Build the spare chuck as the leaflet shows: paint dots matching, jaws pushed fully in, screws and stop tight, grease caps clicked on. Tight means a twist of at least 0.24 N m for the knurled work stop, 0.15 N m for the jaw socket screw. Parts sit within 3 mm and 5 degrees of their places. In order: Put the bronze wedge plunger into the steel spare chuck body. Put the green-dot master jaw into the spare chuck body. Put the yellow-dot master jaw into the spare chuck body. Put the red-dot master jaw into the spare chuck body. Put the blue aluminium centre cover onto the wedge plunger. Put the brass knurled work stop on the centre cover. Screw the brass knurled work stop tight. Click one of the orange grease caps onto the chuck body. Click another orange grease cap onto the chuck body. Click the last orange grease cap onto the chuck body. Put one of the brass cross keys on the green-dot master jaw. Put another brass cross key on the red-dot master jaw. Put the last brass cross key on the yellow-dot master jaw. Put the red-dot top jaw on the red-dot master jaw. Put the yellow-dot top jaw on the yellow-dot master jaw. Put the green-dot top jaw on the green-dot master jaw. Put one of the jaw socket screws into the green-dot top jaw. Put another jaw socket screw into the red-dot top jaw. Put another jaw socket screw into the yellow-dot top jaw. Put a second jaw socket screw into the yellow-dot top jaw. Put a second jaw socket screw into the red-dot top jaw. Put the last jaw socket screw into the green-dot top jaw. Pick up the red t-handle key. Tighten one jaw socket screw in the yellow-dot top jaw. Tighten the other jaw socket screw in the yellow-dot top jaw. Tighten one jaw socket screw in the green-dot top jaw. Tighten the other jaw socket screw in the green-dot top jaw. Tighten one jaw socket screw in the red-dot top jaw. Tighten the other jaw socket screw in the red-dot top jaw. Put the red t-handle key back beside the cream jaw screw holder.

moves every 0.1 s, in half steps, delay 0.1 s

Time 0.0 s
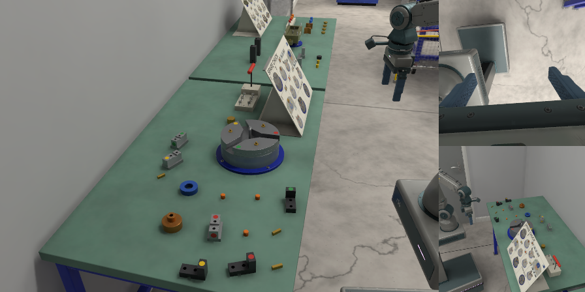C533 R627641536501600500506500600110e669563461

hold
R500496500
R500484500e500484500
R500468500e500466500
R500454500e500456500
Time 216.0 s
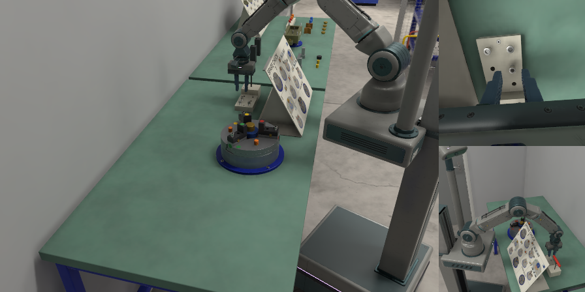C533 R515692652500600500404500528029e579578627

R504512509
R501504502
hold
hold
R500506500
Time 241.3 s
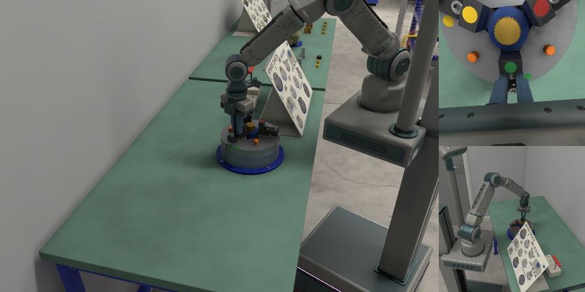C533 R507678542500600500570500428012e578567546

hold
R500502500
hold
R502496500
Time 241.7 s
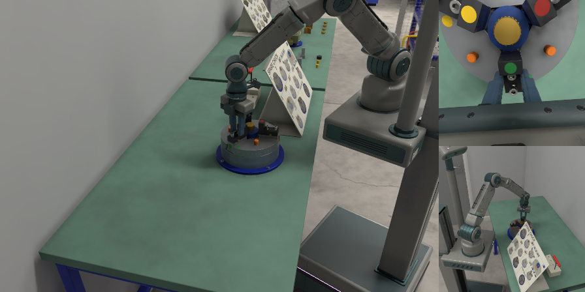C533 R507679542500600501570500428026e578568545

R500486500
R500472500
R502450500500498500500
R502432509500496500540
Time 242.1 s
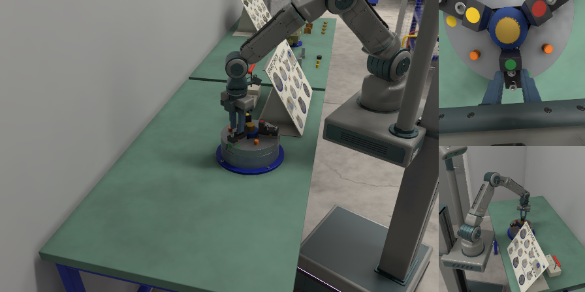C533 R507673542500600500570500429026e581565546

R505426536500484500540
R512432567500472500540
R514436582500464498540
R514438584500460498532
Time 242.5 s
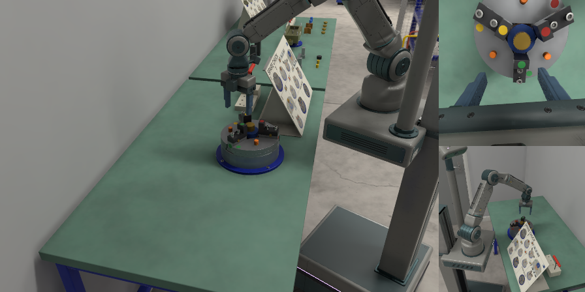C533 R509659552500600500580500440093e585559552

R516438584500460500500
R515438586500462500500
R515436586500462500500
R513440588500460500500
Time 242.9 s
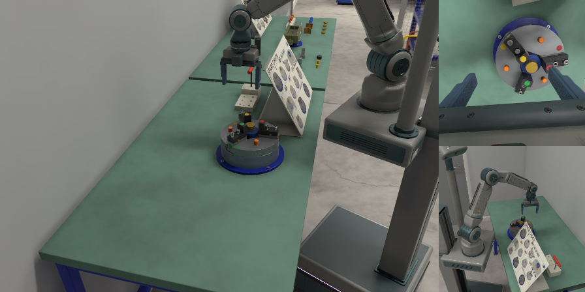C533 R512645570500600500594500466110e591552564

R514448590500458500500
R517460595502456499500
R518480600502456499500
R515502603500454500500
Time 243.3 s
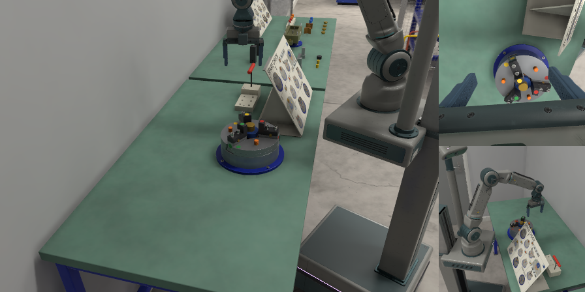C533 R515635590500600501600500498110e596548573

R515522603500454500500
R518534601500454500500
R517540597500454500500
R517540597502456500500
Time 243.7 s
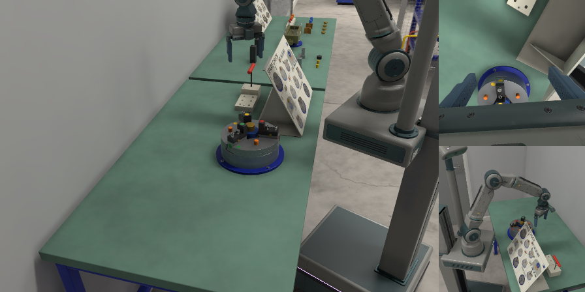C533 R518640613500600500595501532110e595548582

R516540599502456500500e476518539
R517542597500454500500
R515542597500454500500
R517542597502456500500
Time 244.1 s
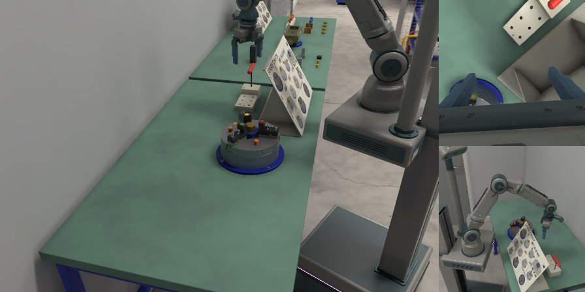C533 R521651637500600500576501565110e589554595

R517540597502456500500
R517540595500456500500
R514542599500456500500
R515542597500456500500
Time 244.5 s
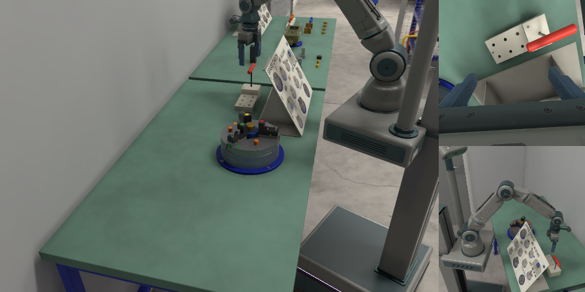C533 R524660658500600499550501587110e585561609

R515540588502460500500
R514538576502466500500
R508534543502480500500
R502528517500492500500
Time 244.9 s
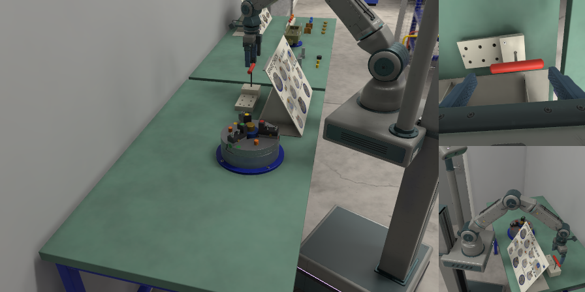C533 R527667673500600500528500596110e583567619

R500516500
hold
hold
hold
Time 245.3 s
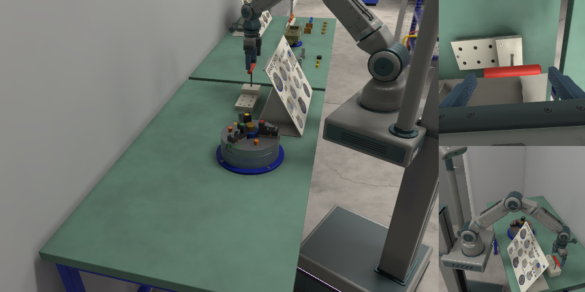C533 R527670674500600499526501596110e582569621

hold
R500508500
R500518500
R500530500502500500500
R500536500
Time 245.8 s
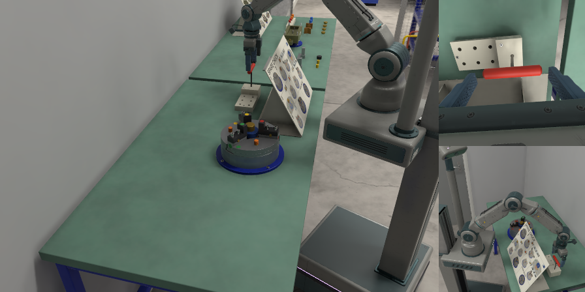C533 R527673674500600500527500596110e581570622

R500536500
R502532500
R502526500
R500520500
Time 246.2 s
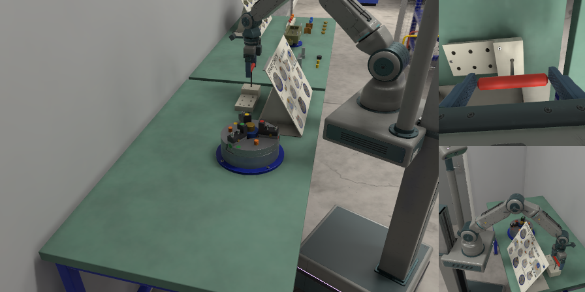C533 R527681674500600500527500596110e580573623

R500512500
hold
hold
R500498500500500500460
